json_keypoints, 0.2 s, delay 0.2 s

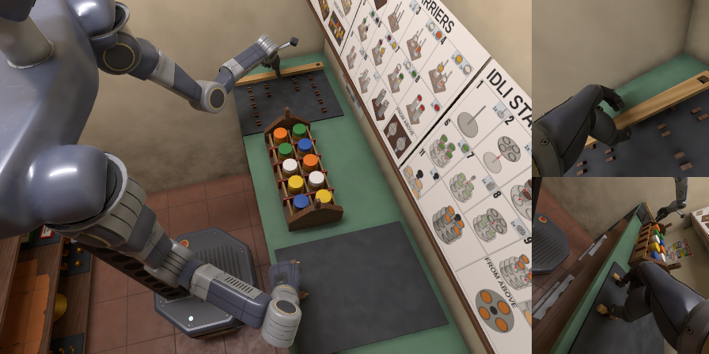R 355 -288 67, 25 -1 -97, 2 100 0, 23, tips 15 20 124, 15 73 125, 6 44 74, -10 40 66, -21 39 60. L 535 565 49, 21 -1 -98, -1 -100 0, 41, tips 15 -20 124, 24 -76 125, 6 -76 125, -10 -41 66, -21 -39 59. Base. Camera 308 -485 944, 6 52 -85, 97 -22 -6
{"right": {"points": [324.1, -287.5, 182.9, 354.3, -309.8, 66.9, 355.0, -266.7, 66.8], "thumb": [14.9, 20.4, 124.4], "index": [15.1, 73.3, 125.3], "middle": [6.0, 43.7, 74.5], "ring": [-10.0, 40.2, 66.1], "little": [-20.9, 39.1, 59.7]}, "left": {"points": [509.8, 565.6, 166.2, 534.2, 534.1, 48.9, 535.0, 595.5, 48.7], "thumb": [15.1, -19.5, 123.8], "index": [23.6, -75.7, 125.1], "middle": [6.3, -76.2, 125.1], "ring": [-10.0, -40.6, 66.0], "little": [-21.3, -39.5, 59.0]}, "base": [0.0, 0.0, 0.000]}

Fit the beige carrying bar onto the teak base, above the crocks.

{"right": {"points": [324.1, -287.6, 182.9, 354.3, -309.8, 66.9, 355.0, -266.8, 66.9], "thumb": [15.1, 20.2, 124.5], "index": [14.4, 73.0, 125.3], "middle": [5.9, 43.7, 74.6], "ring": [-10.1, 40.2, 66.2], "little": [-20.4, 38.8, 59.6]}, "left": {"points": [509.1, 565.5, 152.8, 533.7, 541.7, 35.5, 534.3, 588.0, 35.3], "thumb": [15.5, -27.6, 123.4], "index": [23.7, -67.9, 124.7], "middle": [6.3, -67.4, 124.7], "ring": [-10.0, -40.6, 65.4], "little": [-21.5, -39.5, 59.5]}}
